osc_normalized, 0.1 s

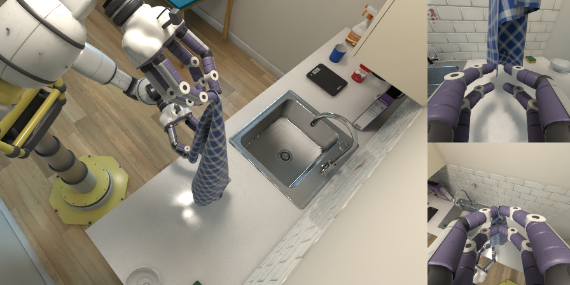R 859 -3 1614, 76 -13 -64, -17 -98 0, 0, tips 29 -12 235, 29 12 236, -29 9 235, -29 -9 235. L 826 86 1089, 77 -60 -21, -62 -79 0, 23, tips 29 24 234, 29 -24 235, -29 -24 234, -29 25 234. Camera 961 -421 2160, -6 47 -88, 96 28 8

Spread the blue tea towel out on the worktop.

[0.000, 0.000, 0.000, 0.000, 0.000, 0.000, 1.00, 0.000, 0.000, 0.000, 0.000, 0.000, 0.000, 0.000, 0.000, 0.000, 0.000, 0.000, 0.000, 0.000, 0.000, 0.000, 0.000, 0.000, 0.000, 0.85, 0.000, 0.000, 0.000, 0.000, 0.008, 0.000, 0.000, 0.007, 0.000, 0.000, -0.006, 0.000]
